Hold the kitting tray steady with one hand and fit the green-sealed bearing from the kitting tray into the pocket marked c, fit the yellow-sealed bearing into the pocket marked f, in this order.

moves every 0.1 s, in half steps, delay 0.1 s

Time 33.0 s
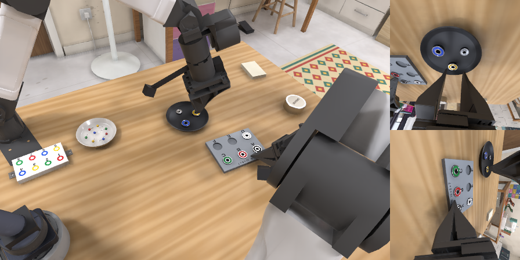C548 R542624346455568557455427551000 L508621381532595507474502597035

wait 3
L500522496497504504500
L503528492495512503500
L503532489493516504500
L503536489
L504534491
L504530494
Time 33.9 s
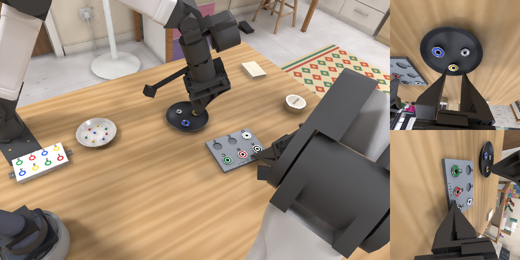C548 R542624346455568557455427551000 L509622380532595505477503597035

hold
hold
hold
hold
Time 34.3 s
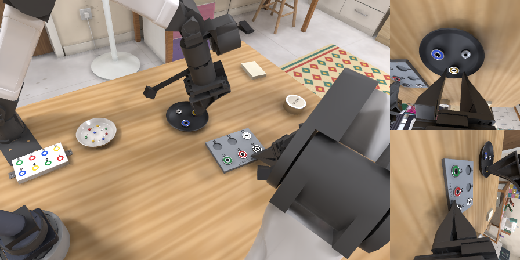C548 R542624346455568557455427551000 L509623380532595504479503598035

hold
hold
hold
L500522496
hold
L502522495496504502500
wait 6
L487524493496504506500
L479526490495504512500
L478526491
hold
hold
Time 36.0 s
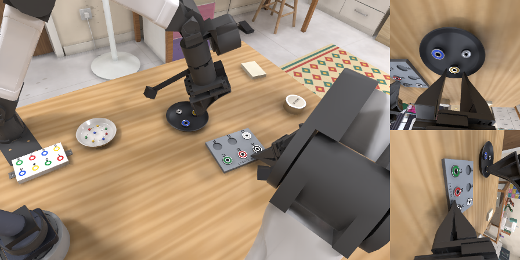C548 R542624346455568557455427551000 L509623380532595503479504598035

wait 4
L493524495496504506500
L503524496498506501500
L505524497
hold
hold
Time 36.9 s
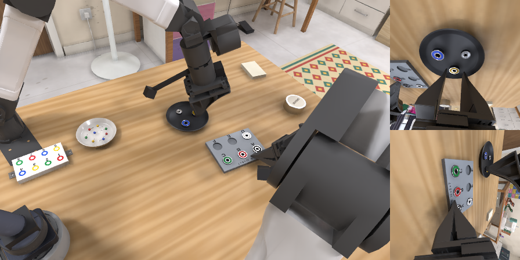C548 R542624346455568557455427551000 L509623380532595503480503598035

hold
hold
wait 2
L500520496496504502465
hold
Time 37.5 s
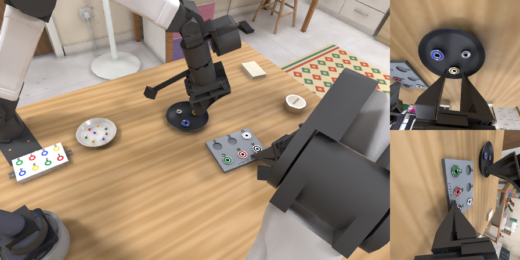C548 R542624346455568557455427551000 L509624380532595503480503598035

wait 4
L487508497500496509500
L478496496502490517500
L475482490502486521500
R503568467478500491500 L480468483503484523500
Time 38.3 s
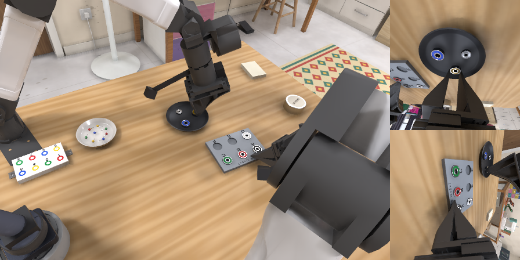C548 R542624346455568557455427551000 L509624379532595503481504598021

L501458459503484519500
L519458432504486516500
L529472407502486517500
L536488390
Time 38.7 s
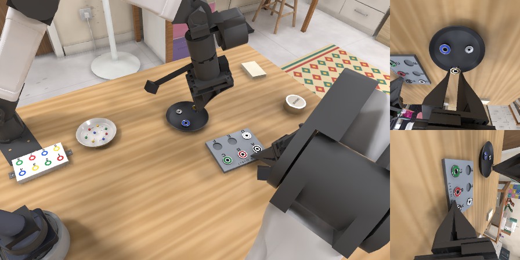C548 R542624346455568557455427551000 L510617376526596506475501597021

L540506385501488515500
L541520391
L535534410502486513500
L527544434503488510500
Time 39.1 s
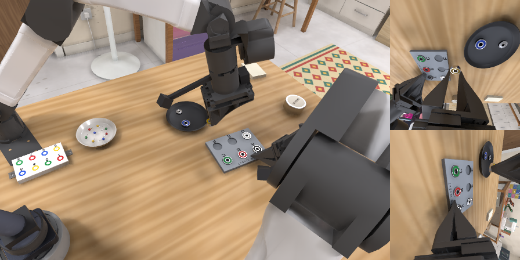C548 R542624346455568557455427551000 L518613360525597506474501597021

L512554462
L501558484
L499552498
L500542504
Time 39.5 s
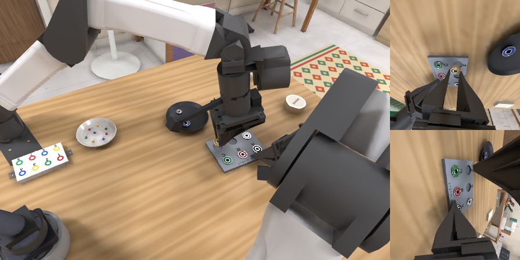C548 R542624346455568557455427551000 L522617351522597506472501596021

hold
hold
hold
hold
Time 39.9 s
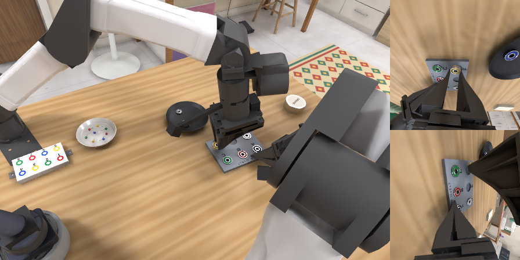C548 R541624346455568557455427551000 L522620351521597507471500596021

hold
hold
L496524505503496505500
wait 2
L495526512507500505500
L493528517510504506500
L492528520513504507500
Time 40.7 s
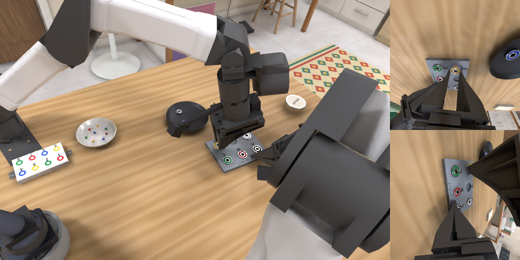C548 R541624346455568557455427551000 L522620351522597507471500596021

L492528520
hold
hold
L492528511505504506500
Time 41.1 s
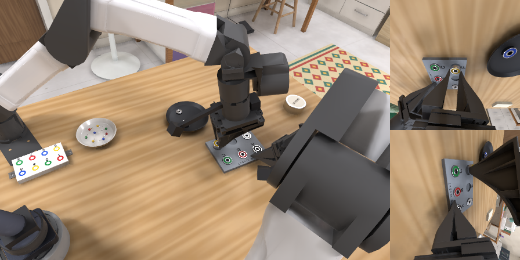C548 R541624346455568557455427551000 L522621352522597510471497596021

hold
hold
hold
L496522506
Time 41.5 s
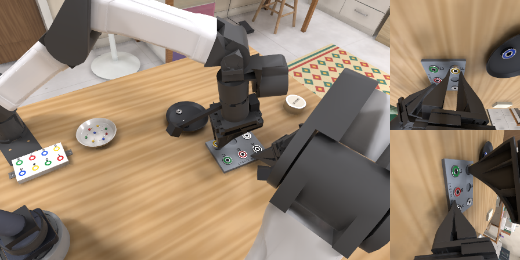C548 R541624346455568557455427551000 L521621352521597510472496596021

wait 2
L502520508
L506518508504502503500
hold
L508518507
L510522506
L513526507
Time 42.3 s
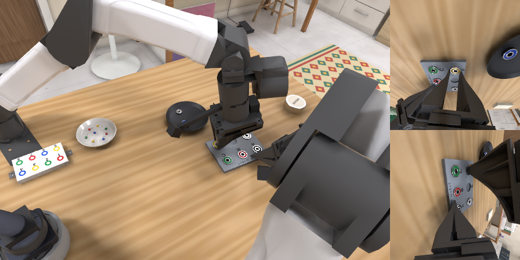C548 R541624346455568557455427551000 L522622352521597510472496596021

L520526508505500497500
L529522508505500493500
L531512504503500487500
L533504499500500482500
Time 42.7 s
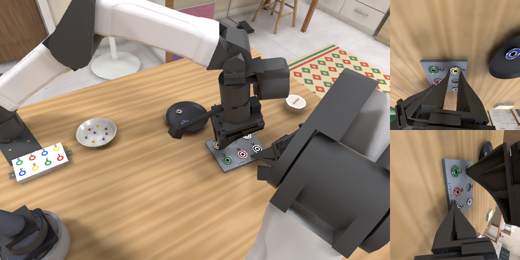C548 R541624346455568557455427551000 L522623352521597510472496596021

L528508502498500479500
L518516504
L497536504497500486500
L479554502495500498500
L474558502
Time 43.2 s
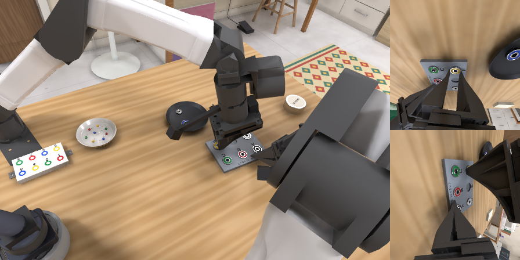C548 R541624346455568557455427551000 L522623352525596510472498596021

L474558502
L474558502
hold
L474554502498500514514
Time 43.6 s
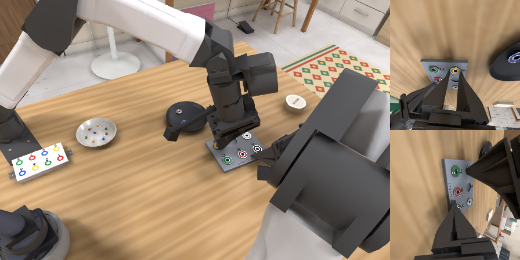C548 R541624346455568557455427551000 L522623352531595508472501596021

L480538501499500512500
L486522498500500509500
L491514496501500506500
L495510496500500504500
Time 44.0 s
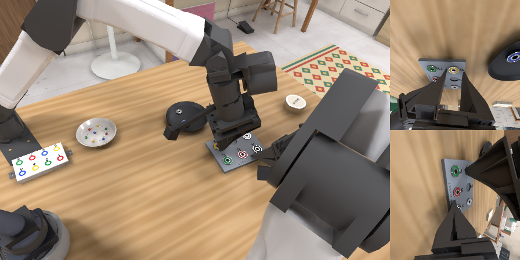C548 R541624346454568557455427551000 L522623353531595508472501596035

L496504497499500503500
R502564470 L501496497500500500500
R502552474483500493500 L518470500500500491500
R502538481488500495500 L534442501498500479500
R501522488492500497500 L538428503502498465500
R499506494497500499500 L537418501504496451500
R503484487 L529404496507496438500
R507458478496498500500 L517400494505494435540
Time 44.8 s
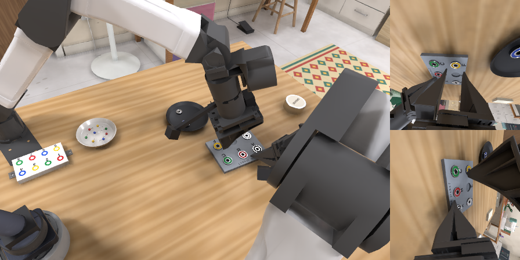C548 R541624346454568558455426550000 L524620353536593508471503596035

R509430469496498502500 L509406491506496436500
R514402461501496502540 L504418491504496442500
R531382459506498499540 L504426494502496452500
R542376458512500496540 L507430496501496462500
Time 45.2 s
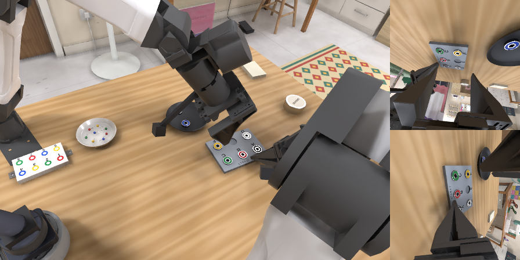C548 R541620342452568555457427553011 L521610352558581510472508596075

R543386460513500495540 L513440498501496470500
R538406465512500496535
R522430473
hold
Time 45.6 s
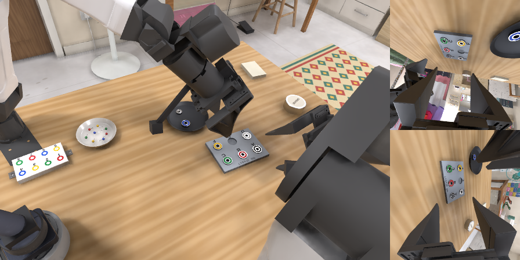C548 R548608338455568558456427551075 L522604352566574510473511596075

hold
R498466496
hold
hold
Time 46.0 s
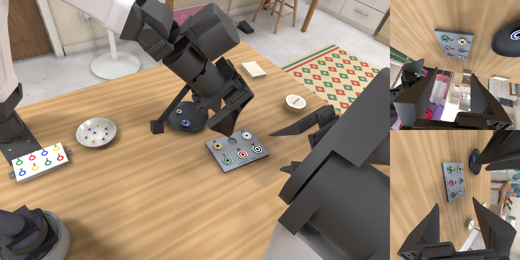C548 R549606335454568557456427552075 L522603352568573510473512596075

hold
hold
hold
hold
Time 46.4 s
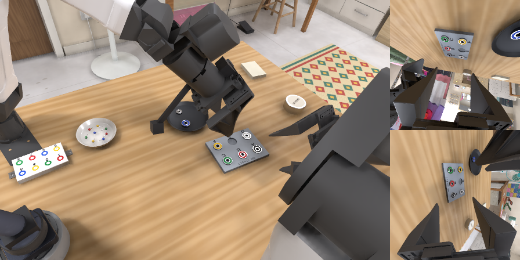C548 R548606335454568557456427552075 L522603352568573510473512596075

hold
hold
hold
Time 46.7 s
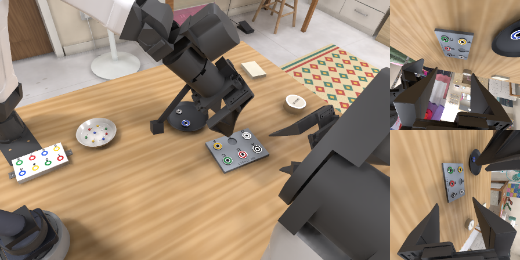C548 R548606335454568557456427552075 L522603352568573510473512596075

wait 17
R505468504
done
